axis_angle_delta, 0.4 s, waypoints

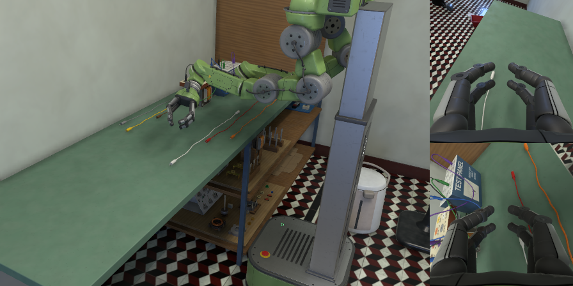R 437 -198 115, 30 -75 -59, -81 13 -57, 22, tips 18 -19 146, 18 19 146, -18 19 147, -18 -19 146. L 473 368 145, -5 82 -57, 97 17 16, 22, tips 18 19 147, 18 -19 147, -18 -19 146, -18 19 147. Base. Camera -272 1538 742, 40 -80 -44, -89 -46 3

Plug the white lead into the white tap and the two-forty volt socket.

right position: 0.0 0.0 0.0; rotation: 0.98 -0.19 0.00 0.1; gripper: 2.2; thumb: 0.0 0.0 0.0; index: 0.0 0.0 0.0; middle: 0.0 0.0 0.0; ring: 0.0 0.0 0.0
left position: 0.0 -0.1 0.0; rotation: 1.00 -0.02 0.07 0.1; gripper: 2.2; thumb: 0.0 0.0 0.0; index: 0.0 0.0 0.0; middle: 0.0 0.0 0.0; ring: 0.0 0.0 0.0
base: 0.0 7.2 0.0
